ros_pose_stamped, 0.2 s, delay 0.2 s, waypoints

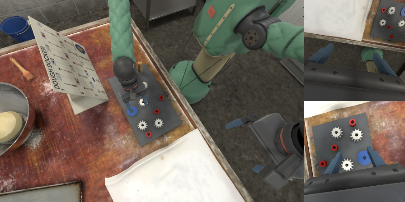R 785 305 112, -4 50 -87, 100 7 0, 68. L 604 605 379, 0 0 -100, 0 -100 0, 110. Camera 858 502 737, -22 -29 -93, -90 43 8
right_pose: {position: {x: 0.7849, y: 0.3053, z: 0.1118}, orientation: {x: -0.660, y: -0.705, z: -0.176, w: 0.190}}
right_gripper: {position: 0.0685}
left_pose: {position: {x: 0.6041, y: 0.6048, z: 0.3794}, orientation: {x: 1.000, y: 0.000, z: -0.001, w: 0.000}}
left_gripper: {position: 0.1100}

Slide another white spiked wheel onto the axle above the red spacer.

right_pose: {position: {x: 0.7289, y: 0.3784, z: 0.0884}, orientation: {x: -0.728, y: -0.635, z: -0.193, w: 0.172}}
left_pose: {position: {x: 0.6042, y: 0.6046, z: 0.3796}, orientation: {x: 1.000, y: 0.000, z: 0.000, w: 0.000}}
